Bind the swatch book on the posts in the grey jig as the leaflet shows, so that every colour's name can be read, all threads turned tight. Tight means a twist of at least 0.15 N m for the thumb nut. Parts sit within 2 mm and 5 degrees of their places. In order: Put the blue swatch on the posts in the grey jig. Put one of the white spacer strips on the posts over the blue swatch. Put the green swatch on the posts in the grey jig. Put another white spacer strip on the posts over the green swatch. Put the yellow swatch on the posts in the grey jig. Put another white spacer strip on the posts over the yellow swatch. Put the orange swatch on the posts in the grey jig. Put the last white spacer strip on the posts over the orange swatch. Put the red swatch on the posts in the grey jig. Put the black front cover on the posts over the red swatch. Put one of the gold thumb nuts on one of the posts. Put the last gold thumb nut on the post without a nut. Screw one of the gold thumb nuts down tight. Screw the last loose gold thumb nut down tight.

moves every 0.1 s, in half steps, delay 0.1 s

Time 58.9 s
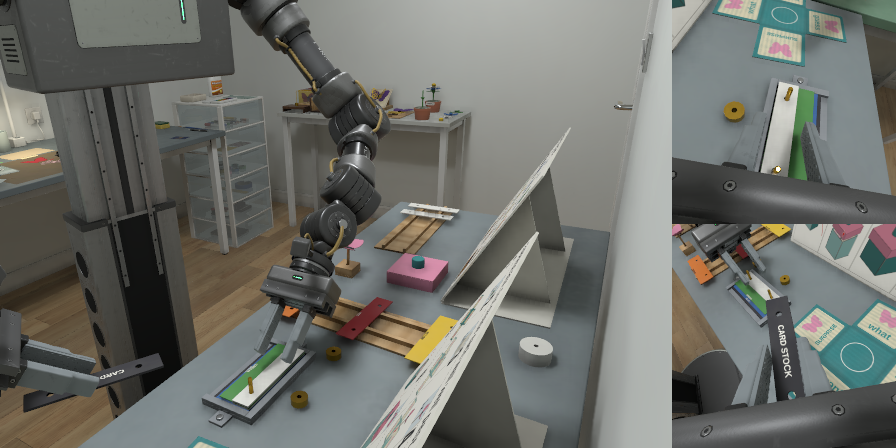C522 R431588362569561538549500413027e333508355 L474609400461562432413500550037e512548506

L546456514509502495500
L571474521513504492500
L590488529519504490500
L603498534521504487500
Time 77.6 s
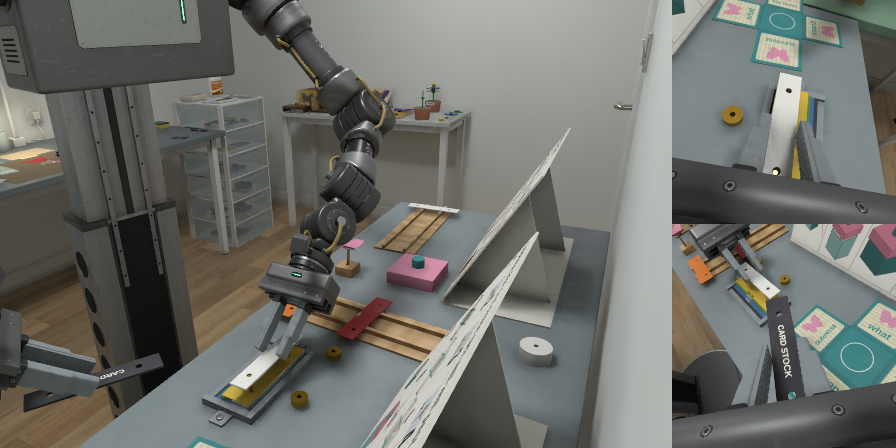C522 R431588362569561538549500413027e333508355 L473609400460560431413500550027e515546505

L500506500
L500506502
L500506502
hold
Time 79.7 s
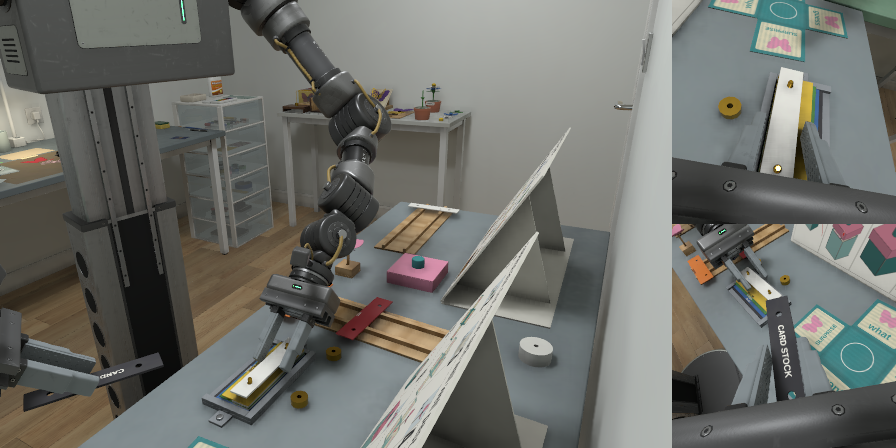C522 R431588362569561538549500413027e333508354 L473614400460560431413500550037e512547504

hold
L500490500
L500484500
hold
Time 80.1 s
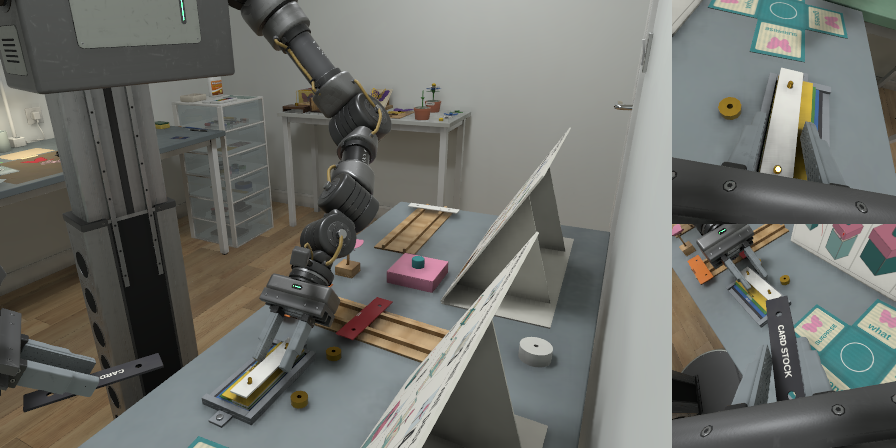C522 R431588362569561538549500413027e333508354 L473614400460560431414500550037e513547504

hold
hold
L500500502500500500484
hold
hold
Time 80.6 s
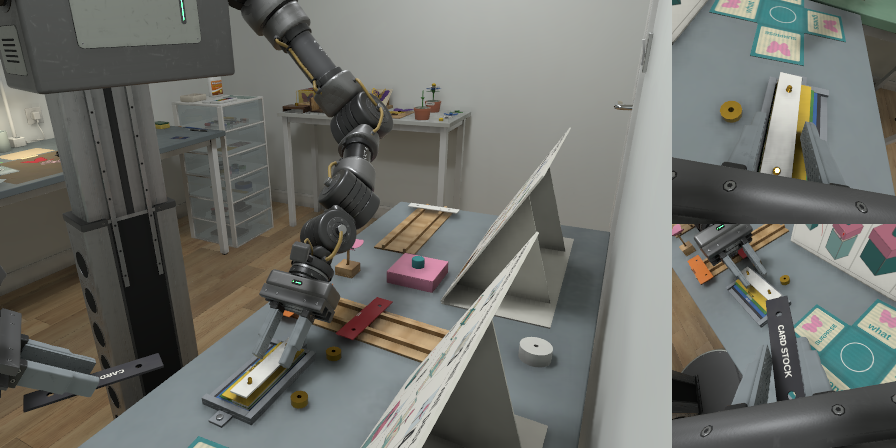C522 R431588362569561538549500413027e333508355 L473612400460560431413500550037e513547505

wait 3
L500504500
L500512500
L500514500
L500516498
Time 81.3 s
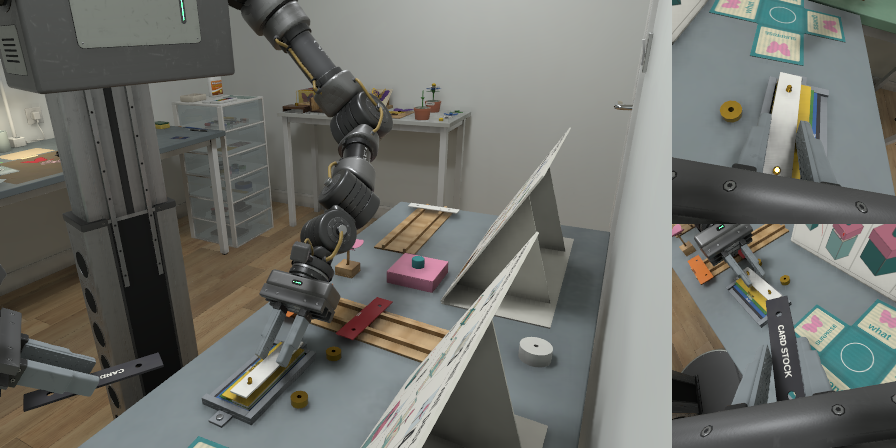C522 R431588362569561538549500413027e333508354 L473612400460560431414500550027e513547505

hold
L500514502
hold
hold
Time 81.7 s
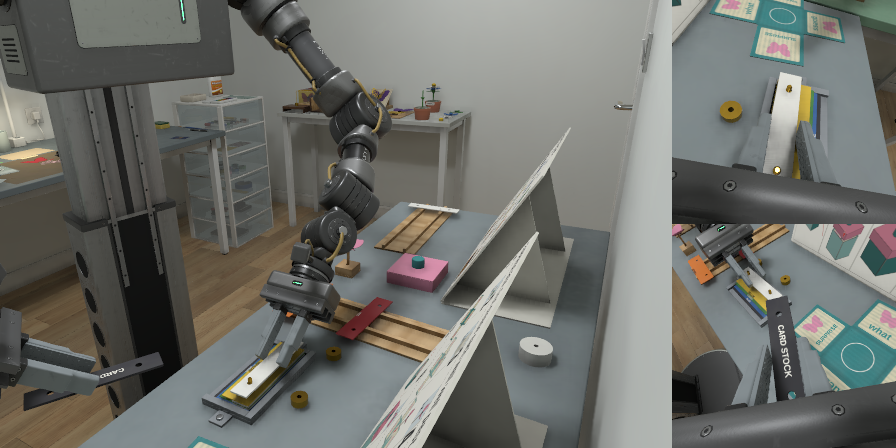C522 R431588362569561538549500413027e333508355 L473613400460559430414500550027e513547505

L500514500
hold
L500514500504500500510
hold
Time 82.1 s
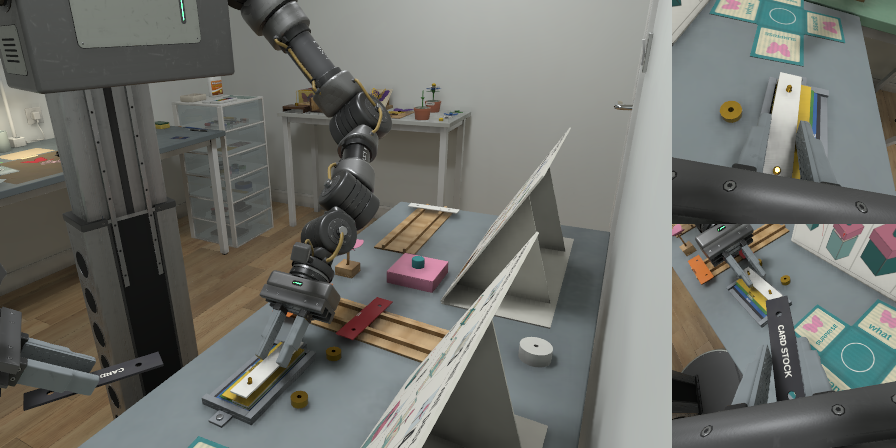C522 R431588362569561538549500413027e333508355 L473613400460559430413500550027e513547505

hold
hold
hold
hold
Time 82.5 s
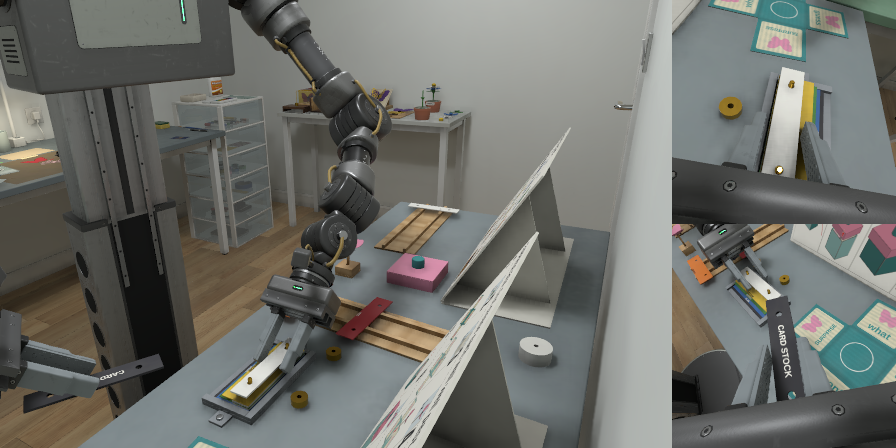C522 R431588362569561538549500413027e333508354 L473615400460560431413499550037e513547504

hold
hold
hold
L502492500
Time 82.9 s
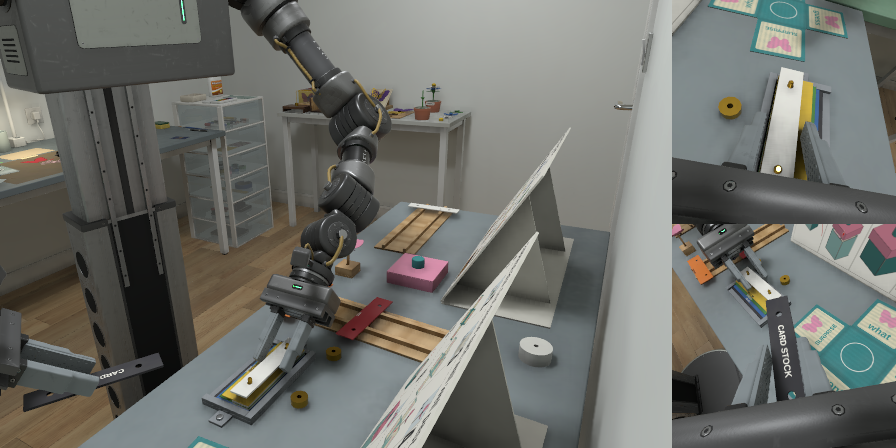C522 R431588362569561538549500413027e333508355 L473614400460560431413499550037e513547504

L502484500
L502488502
L500496502
hold
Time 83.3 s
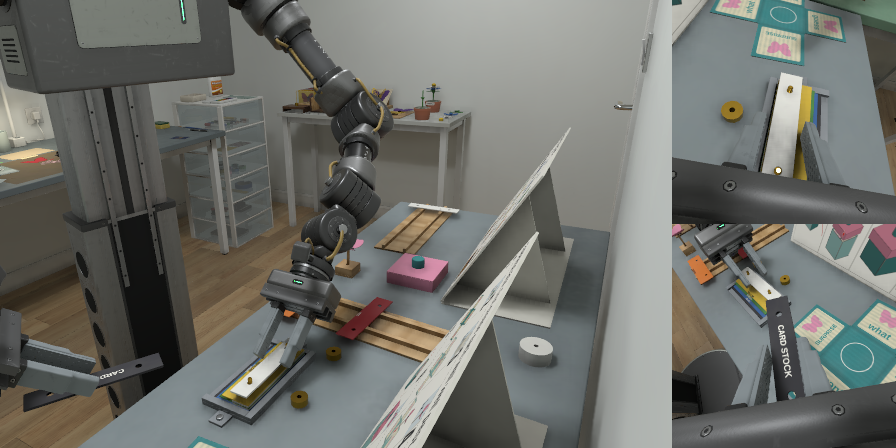C522 R431588362569561538549500413027e333508354 L474612400460560431413500550037e514546504

hold
L500500500500500500484
hold
hold
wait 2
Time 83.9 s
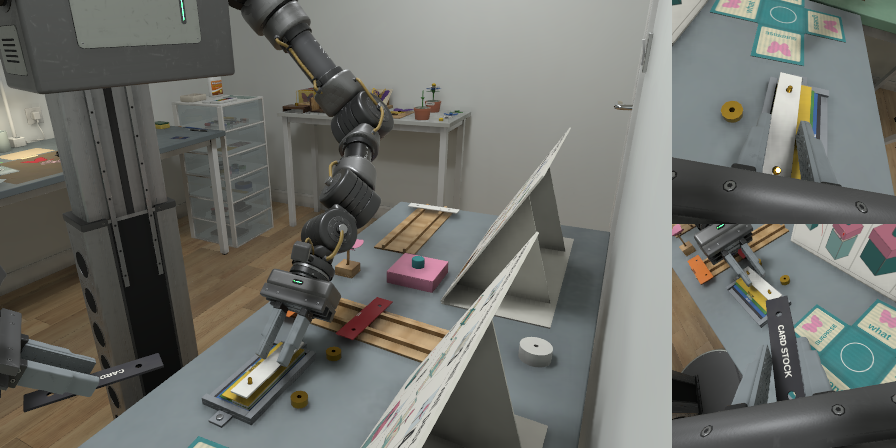C522 R431588362569561538549500413027e333508355 L473612400460560431413499550027e514546504

hold
L500502500
L500504500
L500506500
L500510500
L500512500
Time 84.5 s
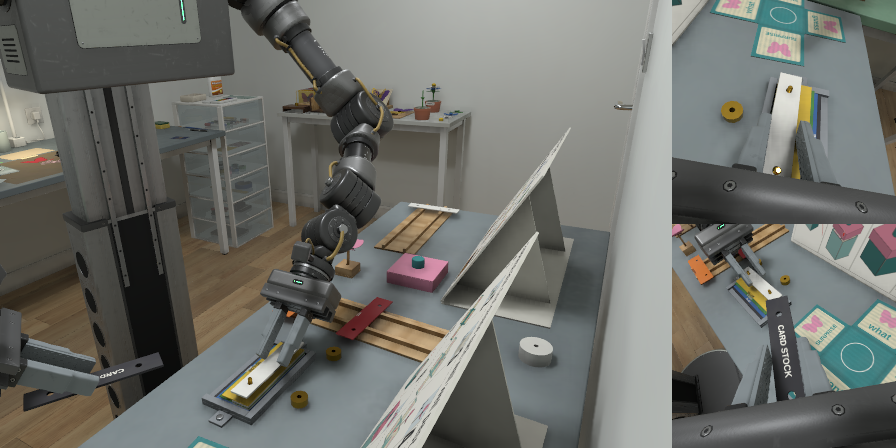C522 R431588362569561538549500413027e333508355 L473612400460560431414500550027e513546504

L500516500
hold
hold
L500512502
L498510502
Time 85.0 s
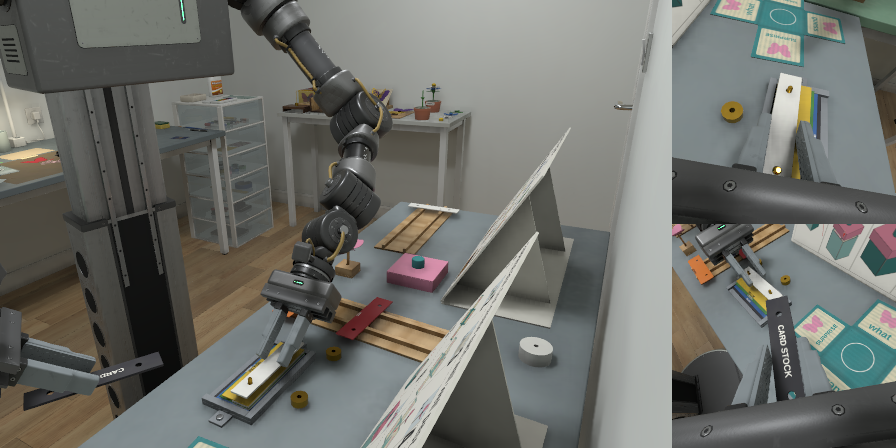C522 R431588362569561538549500413027e333508355 L473612400459559430414500550027e513546504

L498508502
hold
hold
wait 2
L498510502
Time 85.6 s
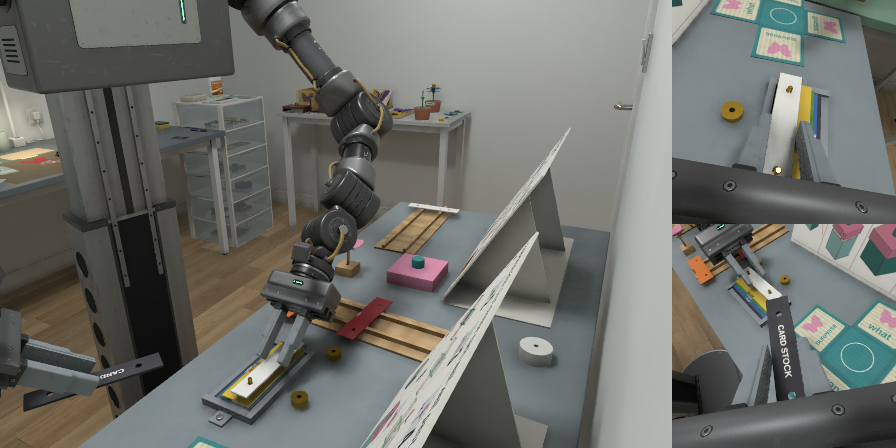C522 R431588362569561538549500413027e333508354 L473612400460560431413500550027e513547505

L498512502
L498514502
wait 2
L498506502
L500500502502498498500
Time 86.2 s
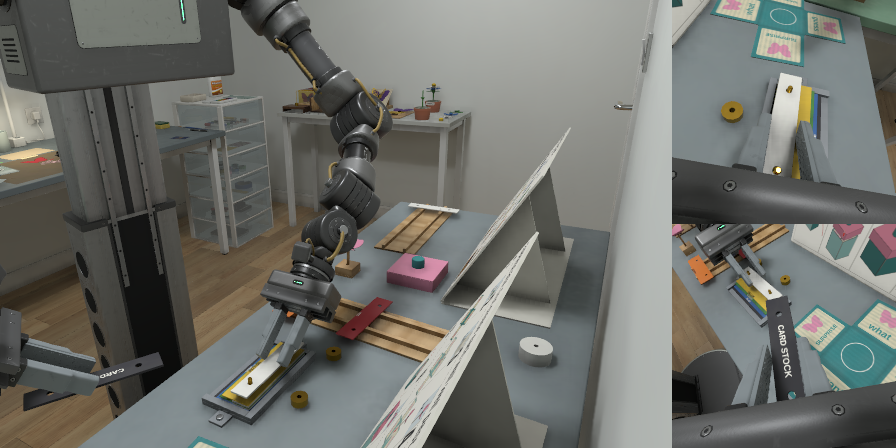C522 R431588362569561538549500413027e333508355 L473612400460559430413500550027e513547505

L498498502
hold
hold
hold
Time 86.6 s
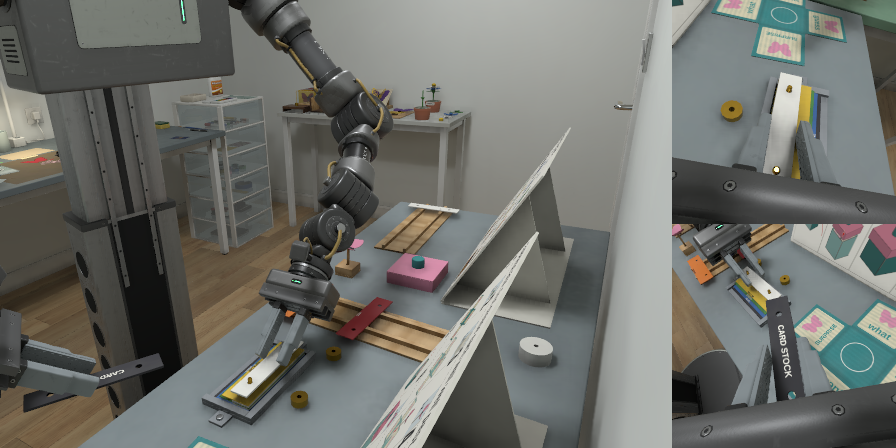C522 R431588362569561538549500413027e333508355 L473612400461560430413500549027e513547505

hold
L500502500
hold
L500504500
hold
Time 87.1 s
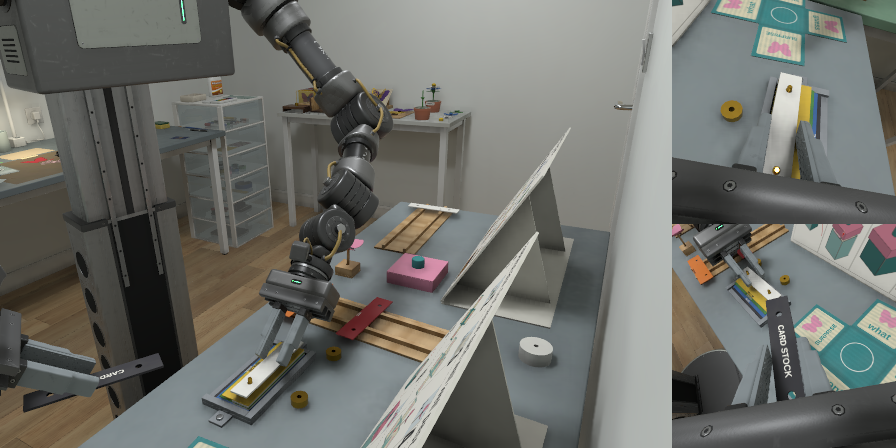C522 R431588362569561538549500413027e333508355 L473612400461560430413500549027e513547505

L502504500
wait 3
L504504500
hold
L504504500502500500500
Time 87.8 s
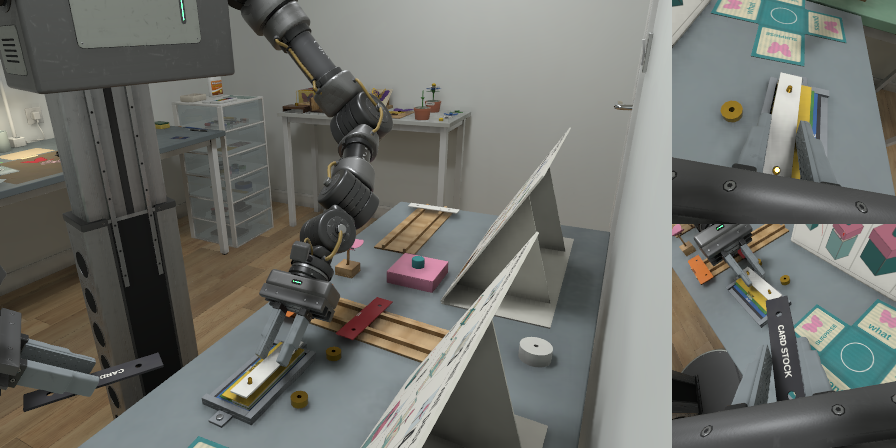C522 R431588362569561538549500413027e333508355 L473612400460560430413500550027e513547505

hold
L502506500
hold
L500510500
L500512500
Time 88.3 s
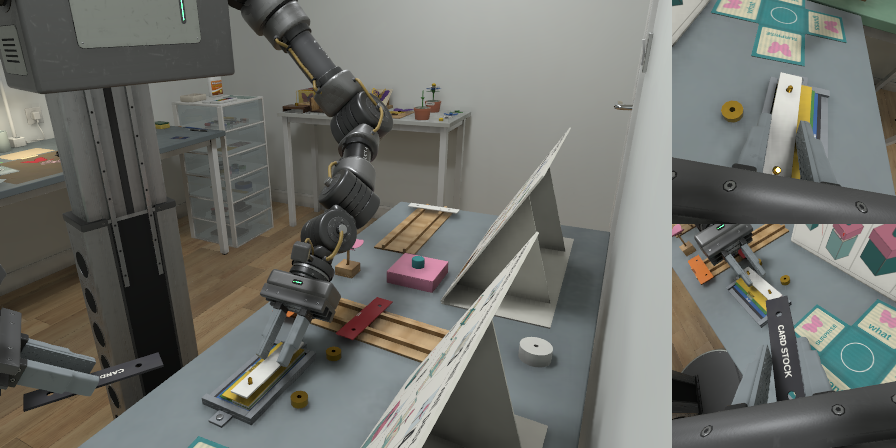C522 R431588362569561538549500413027e333508355 L473612400460560431413500550027e513546505

L500514500
L500516500
hold
hold
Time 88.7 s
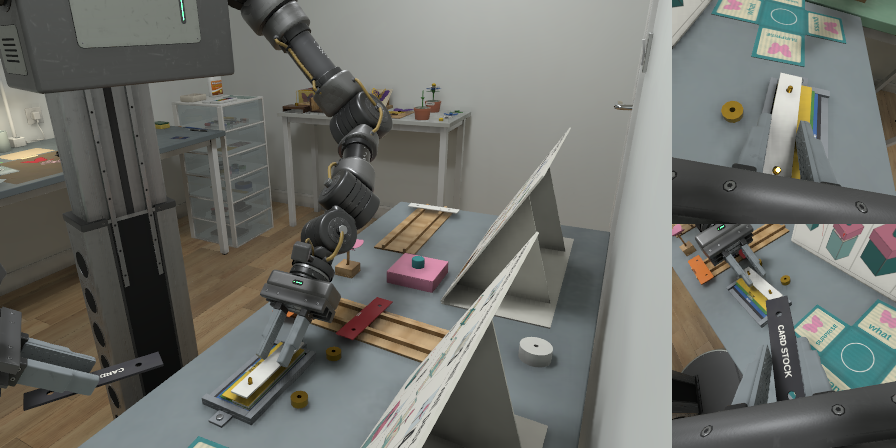C522 R431588362569561538549500413027e333508355 L473612400460559430413500550027e513547505

L500510502
L500504502
hold
L498504502
hold
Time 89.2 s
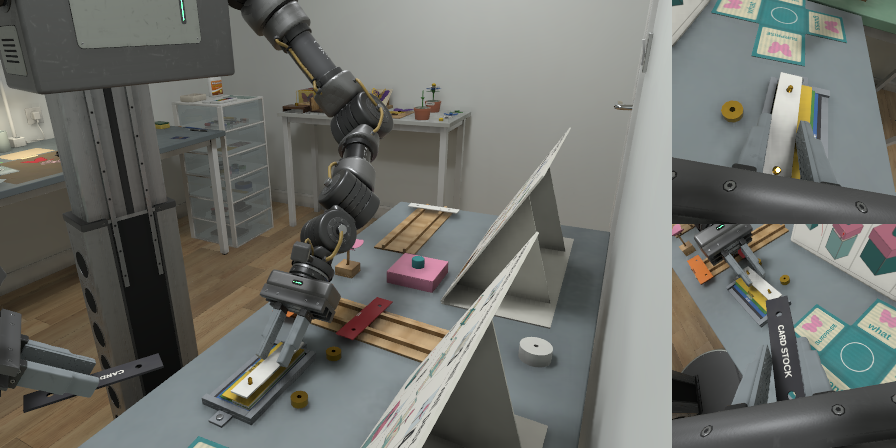C522 R431588362569561538549500413027e333508354 L473612400460560431413500550027e513547505

L499504504
hold
hold
hold
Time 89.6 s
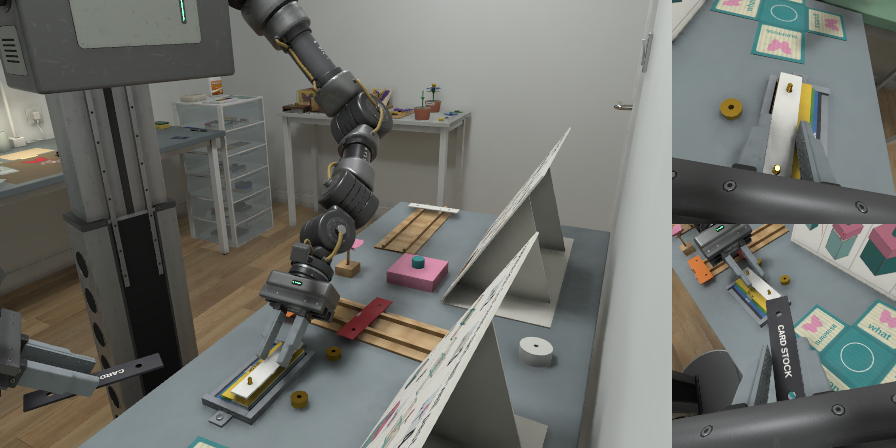C522 R431588362569561538549500413027e333508354 L473613400461560431413500549027e513547505

hold
L500502500
L500504500
L500506498
L500508498
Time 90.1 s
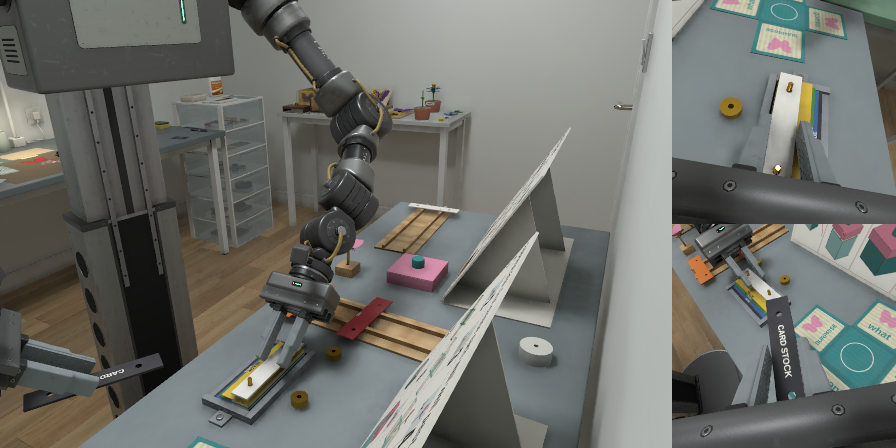C522 R431588362569561538549500413027e333508354 L473614400461560431413500550027e513547505

hold
hold
hold
L500500500500500500510
hold
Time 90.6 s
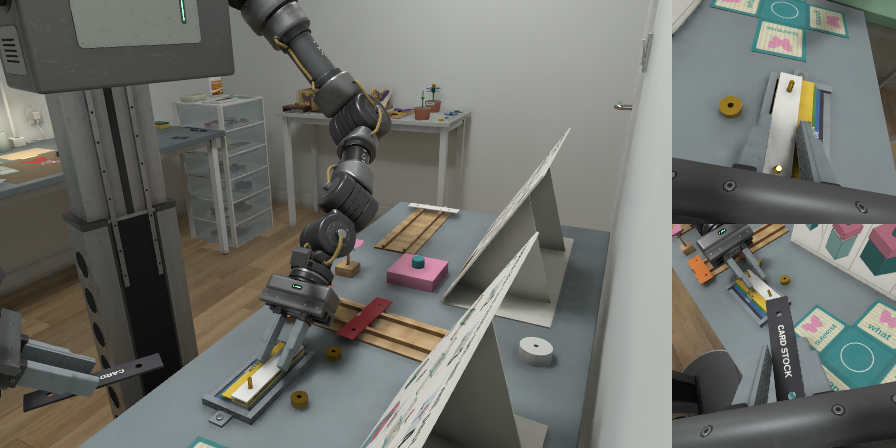C522 R431588362569561538549500413027e333508354 L473614400461561431413500549027e513547504

hold
hold
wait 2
L500494500
L500482502
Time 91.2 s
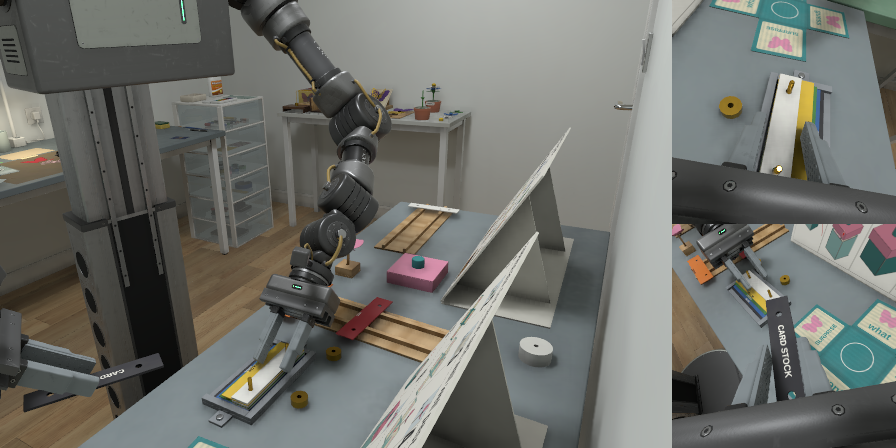C522 R431588362569561538549500413027e333508355 L473614400461561431413500550037e513547504

L502466504500500500513
L503450510
L505446526502502498500
L506458550507502495500
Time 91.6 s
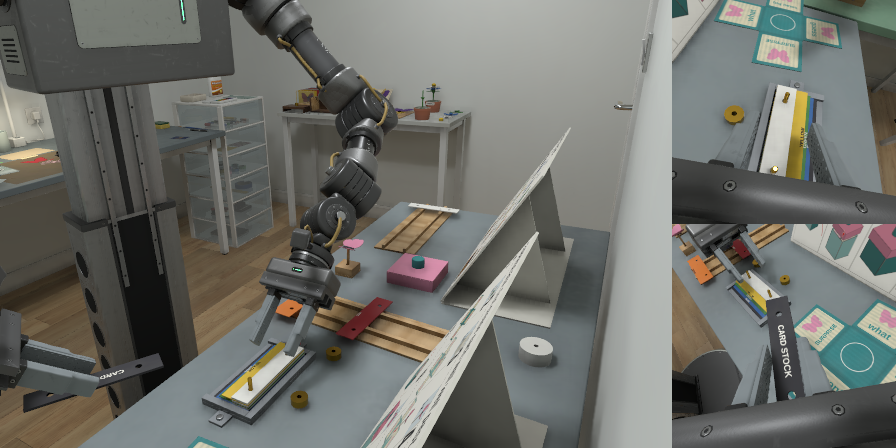C522 R431588362569561538549500413027e333508355 L474606401461561431413500550050e516545506

L511472573511502495500
L514486595513504492500
L515498605515506492500
L515504609517506492500
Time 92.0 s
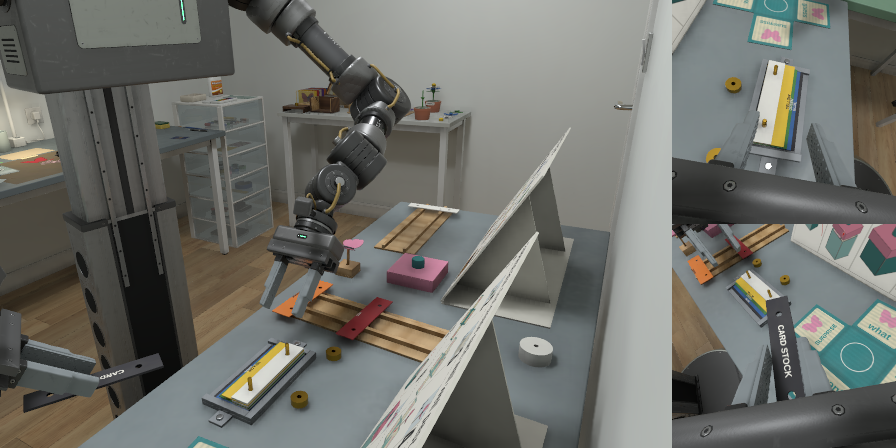C522 R431588362569561538549500413027e333508355 L477601418463568437414501551050e524540517

L518506611517506492500
L517506609515506490500
L515508603515504490500
L514512597515504492500
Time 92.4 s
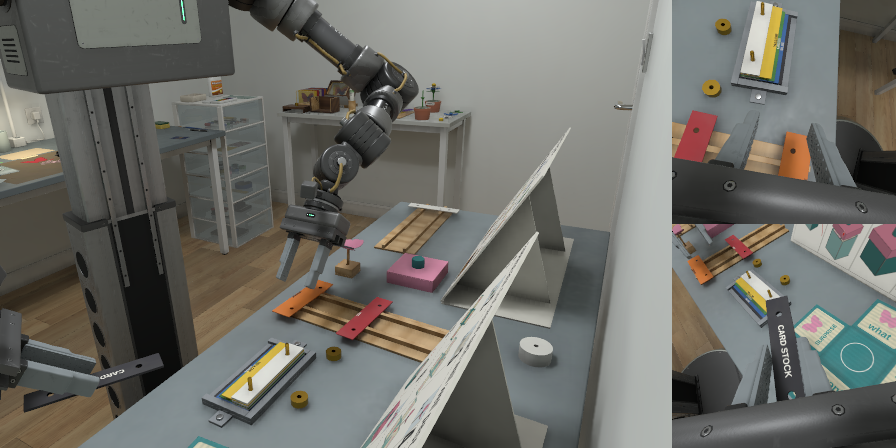C522 R431588362569561538549500413027e333508355 L481602444467579448416501555050e531533535

L512516577511504495500
L509524557508502497500
L507528537
L504524518502502500500
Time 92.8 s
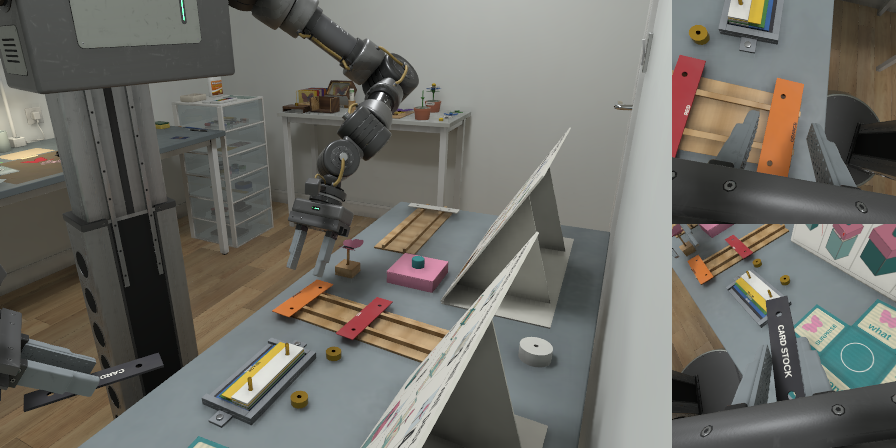C522 R431588362569561538549500413027e333508355 L483606457468582453417500556050e532530543

L501516506
hold
hold
L500500498
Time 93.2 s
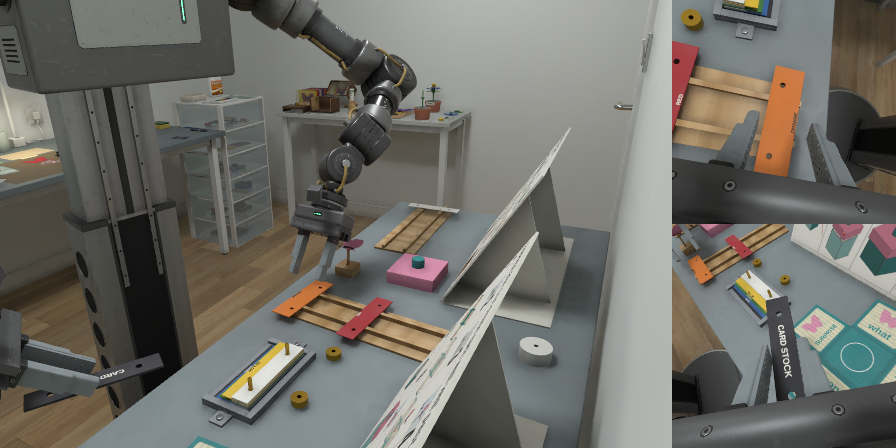C522 R431588362569561538549500413027e333508355 L484609458468583454418500557050e531531544

hold
L498506496
L495516493
L493526491
L495534493500498498500
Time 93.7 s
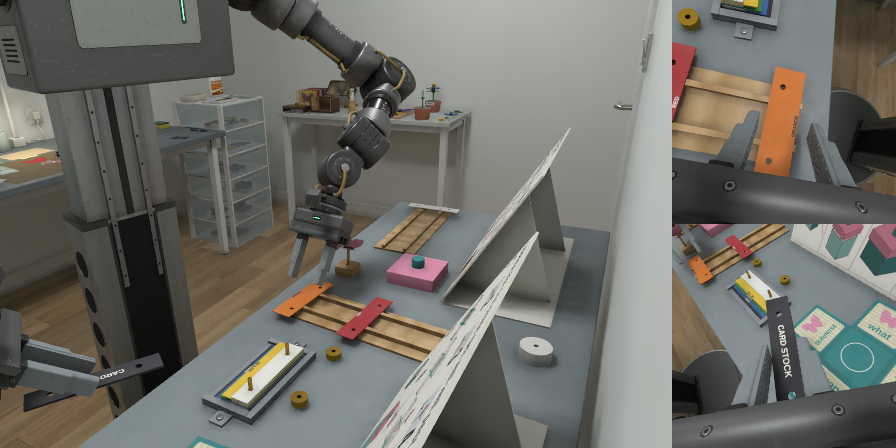C522 R431588362569561538549500413027e333508355 L483611457468583454418500557050e530532543

L497532494
L498524498500500500500
L500514500
hold
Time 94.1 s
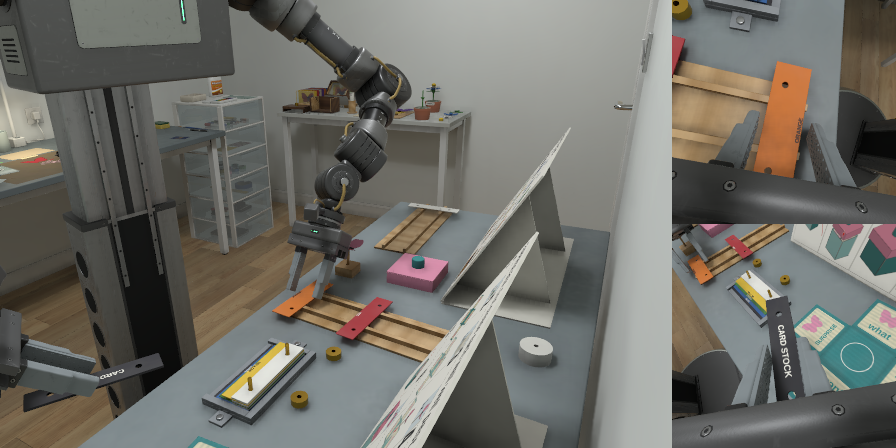C522 R431588362569561538549500413027e333508354 L482617456468583454417500556050e528536542

hold
L500500500500500500483
hold
hold
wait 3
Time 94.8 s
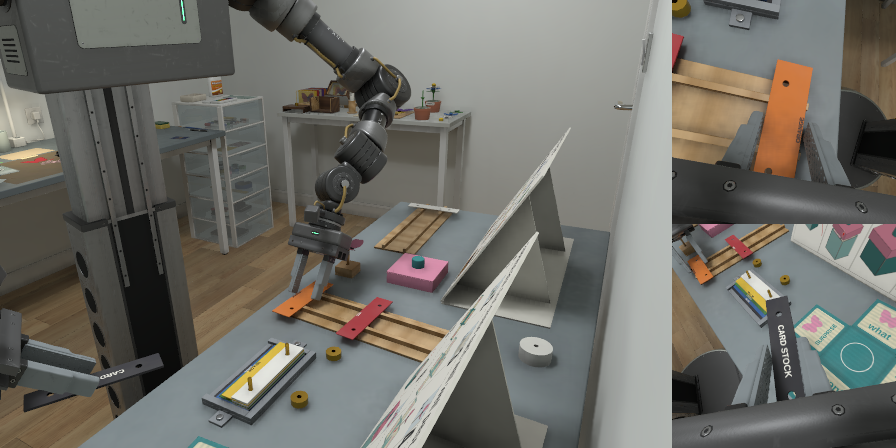C522 R431588362569561538549500413027e333508355 L482618456468583454417500556039e528536542

hold
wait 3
L500488500
L500472500
L499452494
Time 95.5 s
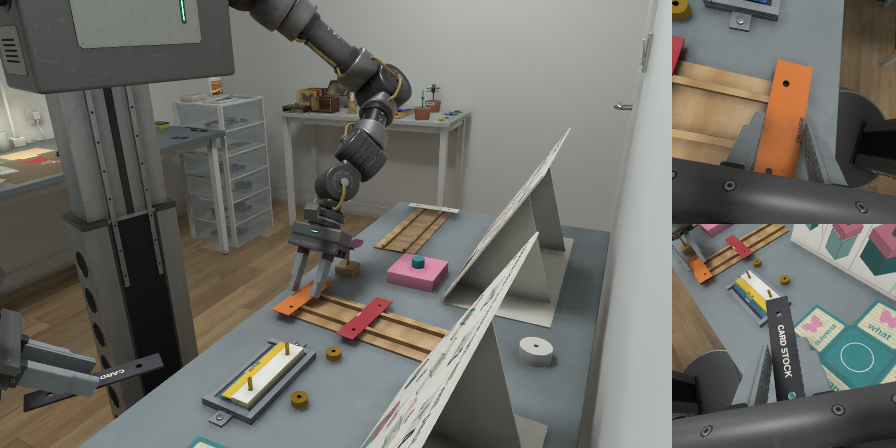C522 R431588362569561538549500413027e333508355 L482616456468583454417500556039e528536542

L498438484
L495440462500498500500
L488454439
L483472413500496500500
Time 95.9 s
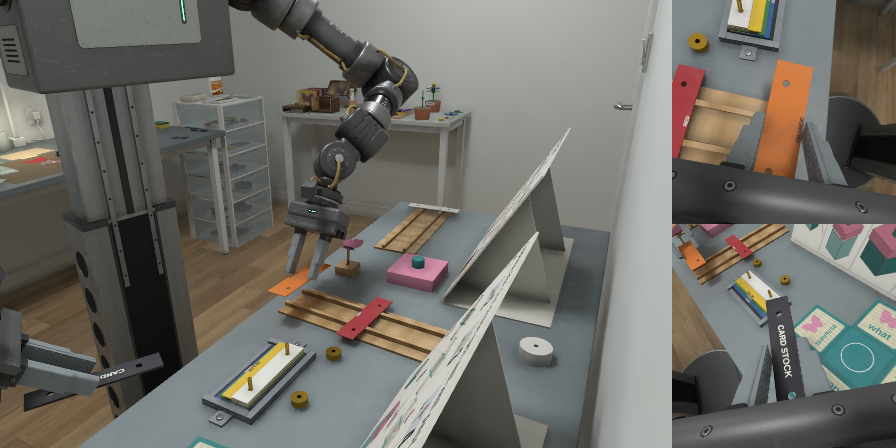C522 R431588362569561538549500413027e333508355 L481604450469583453417500555039e531532539

L483486397
L480494390502496500500
L480498390500496500500
L481502392500496500500
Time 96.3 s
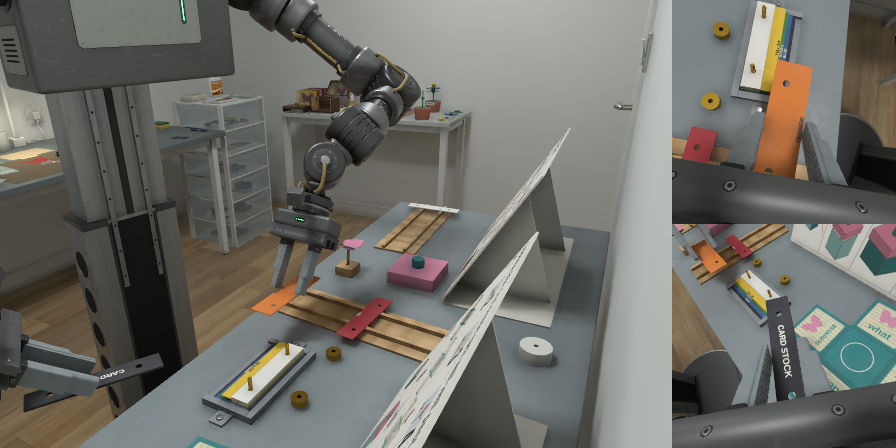C522 R431588362569561538549500413027e333508354 L477601428470583453415499553039e529534518

L481504394500496498500
L482508405500496498500
L486512417498496500500
L491522441
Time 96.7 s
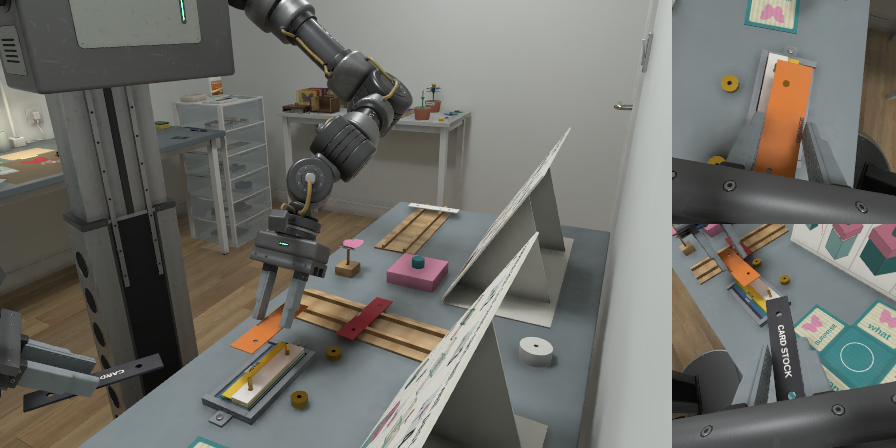C522 R431588362569561538549500413027e333508354 L473603407471583452414500551039e522536497

L496530466500498500500
L498526486
L498518496
L500510500
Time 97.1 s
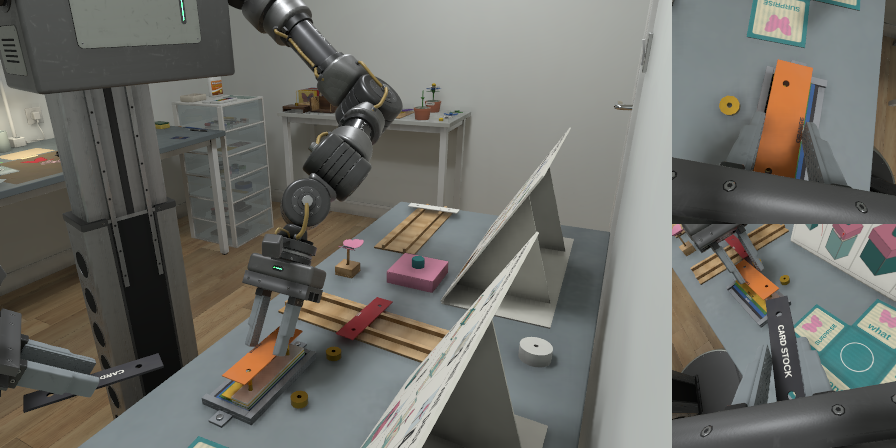C522 R431588362569561538549500413027e333508355 L471608400472583452414499550039e516537490

hold
hold
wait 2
L500502502
L500504500
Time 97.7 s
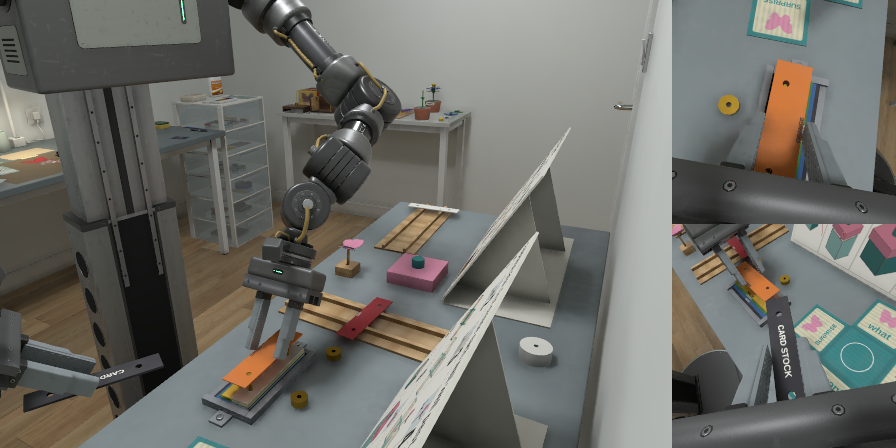C522 R431588362569561538549500413027e333508355 L471609400472583452413500550039e515538490

L500504500
L500504500
L500504500
L500504500
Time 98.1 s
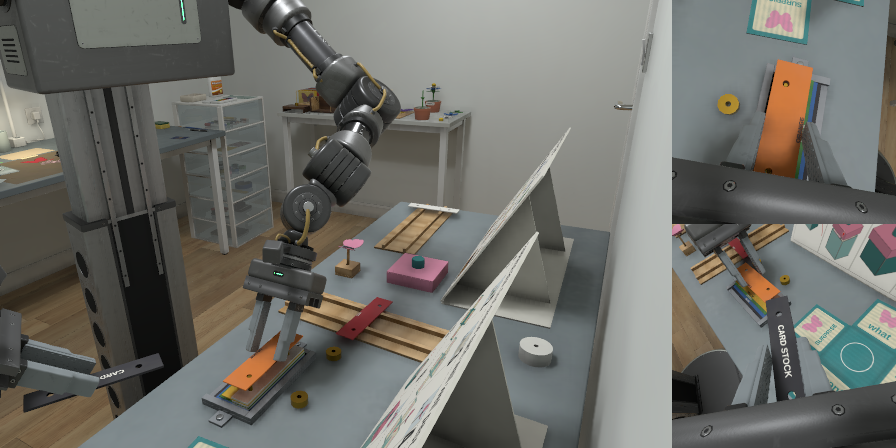C522 R431588362569561538549500413027e333508355 L472610400472583452413500550039e515538490

L500504500
L500504500
hold
hold
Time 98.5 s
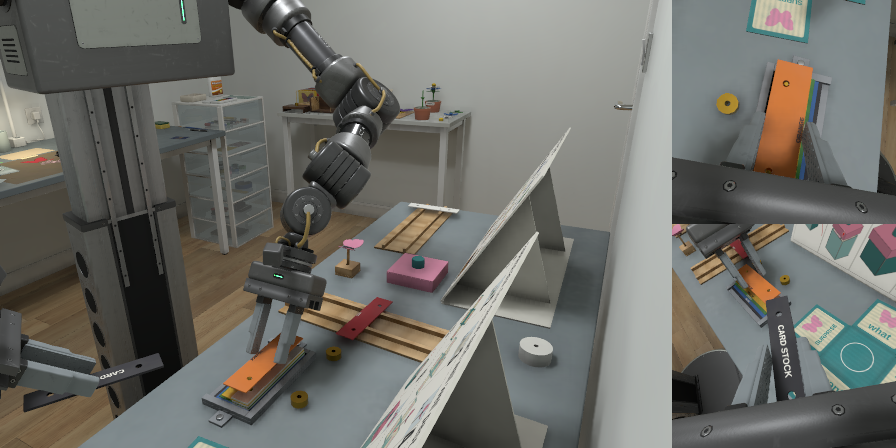C522 R431588362569561538549500413027e333508355 L472611400472583452413500550039e515538490

hold
L500508502
L500518502
L498518500
L500512500
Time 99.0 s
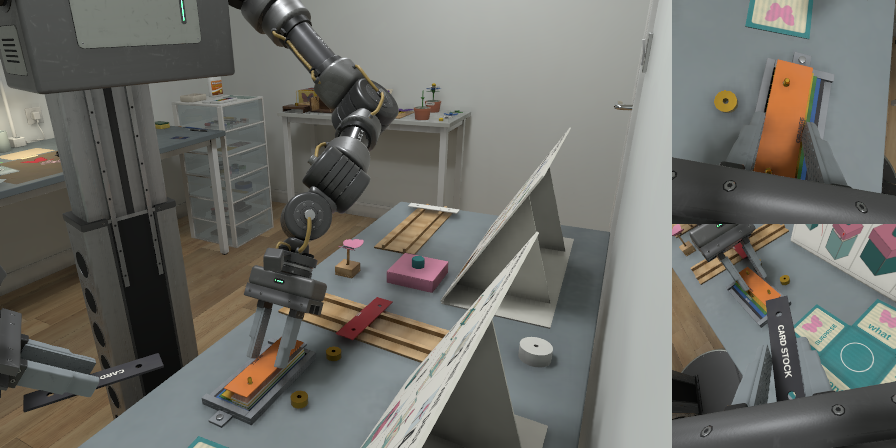C522 R431588362569561538549500413027e333508355 L471614400472583452414499550039e514539490

L500506500
hold
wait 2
L500500500500498500510
hold
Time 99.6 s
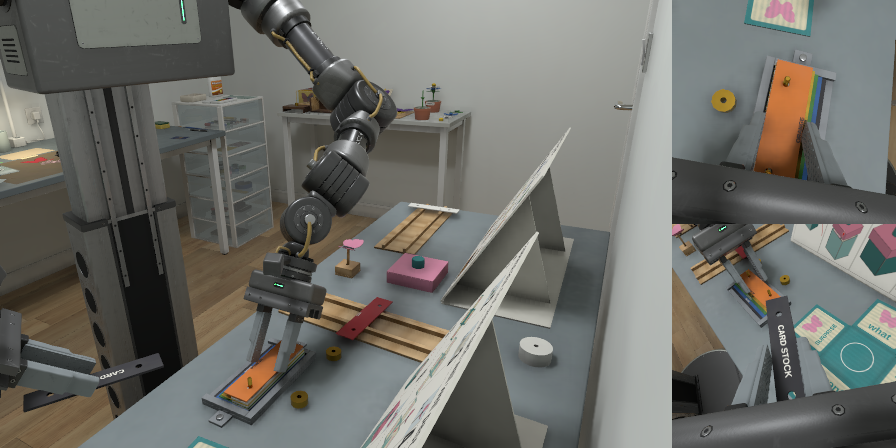C522 R431588362569561538549500413027e333508355 L471615400472583452413500550039e513539489

hold
hold
hold
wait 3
L500494502
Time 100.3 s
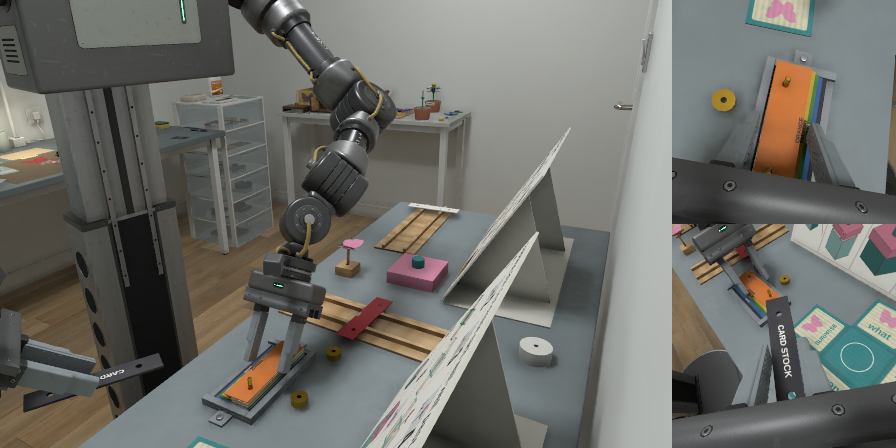C522 R431588362569561538549500413027e333508355 L471615400472583452413500549049e513540490

L500482502
L502462504500500500489
L505438505
L510428517498498498500
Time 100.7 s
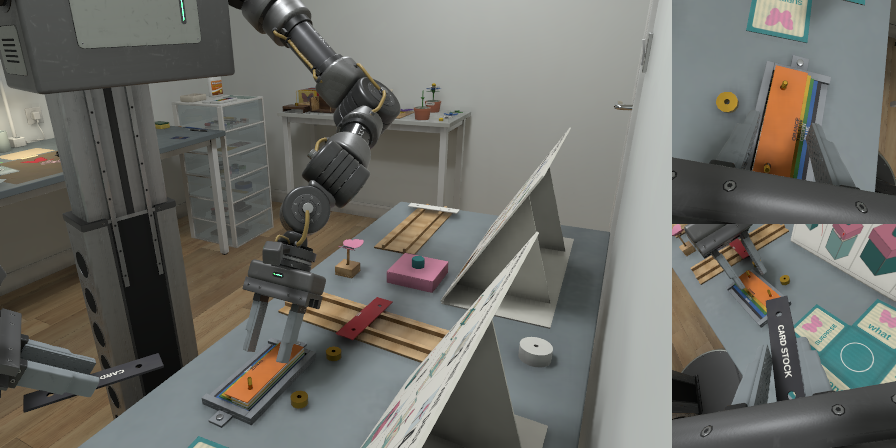C522 R431588362569561538549500413027e333508355 L472609400472583452413500549049e515538490

L516432532498494498500
L527446553498488500500
L540464578496482500500
L548482593494476499500
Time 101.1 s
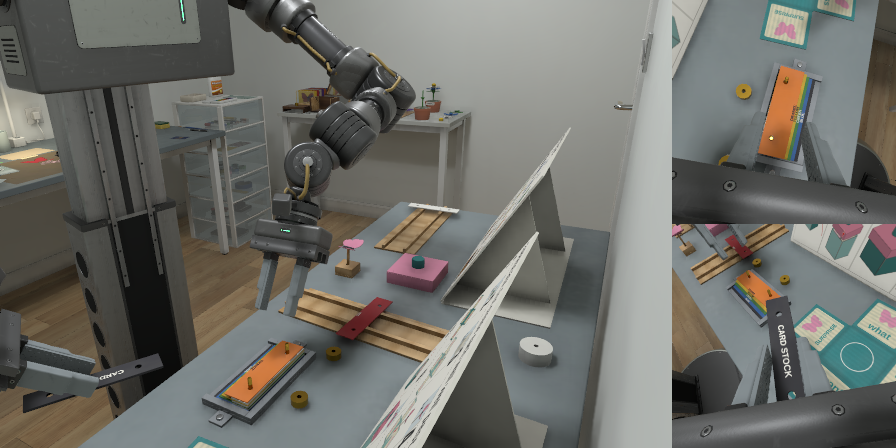C522 R431588362569561538549500413027e333508355 L476596409476582448410501544038e523534497

L551492601494474499500
L548500599494474499500
L550502599494474499500
L553502600494472499500
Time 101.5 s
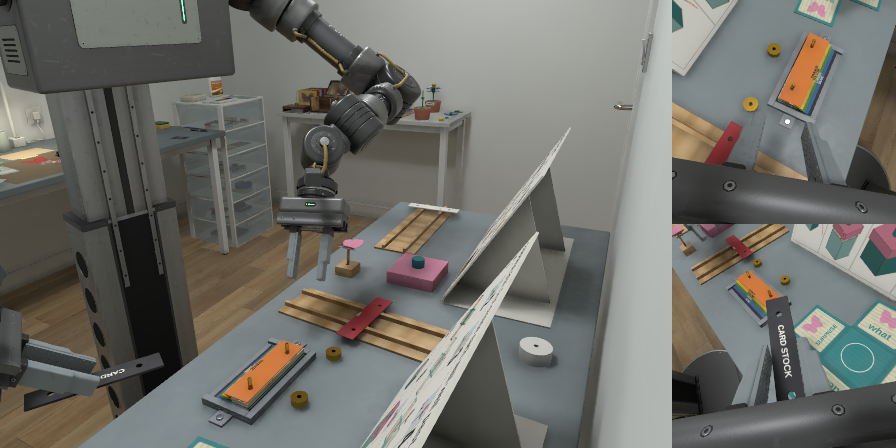C522 R431588362569561538549500413027e333508355 L489594432489580440403504523038e530534529

L553502600494472497500
L550502599494474497500
L550502599494474499500
L553502600494474499500
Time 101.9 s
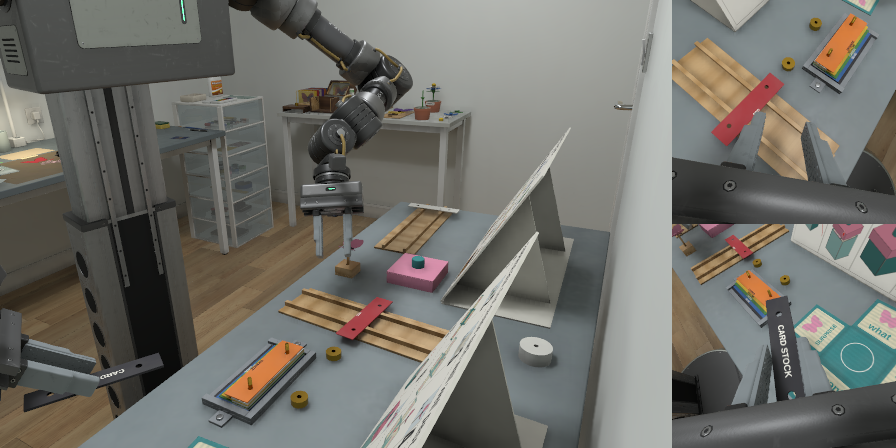C522 R431588362569561538549500413027e333508355 L499594451501577436400506506038e530532549

L550502599494474497500
L553502600494474497500
L551500601492474497500
L553500600492472497500
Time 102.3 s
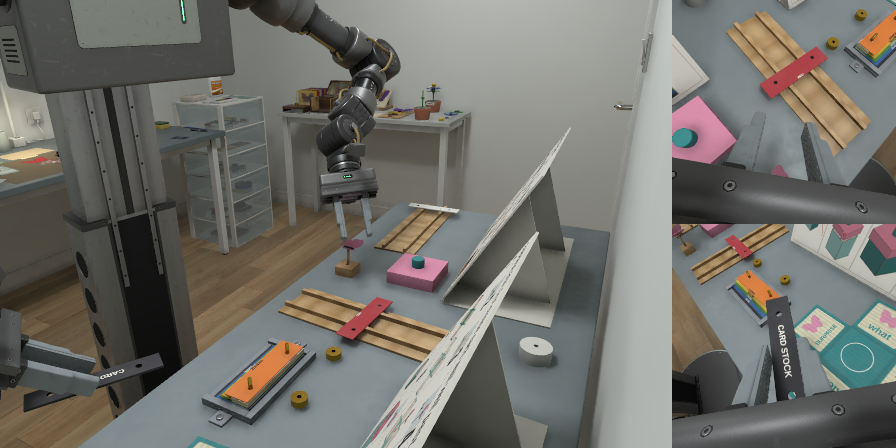C522 R431588362569561538549500413027e333508355 L510594472514574435401507486038e526523573

L552500598494472499500
L552502598494474499500
L550502599494474497500
L551502603494472497500
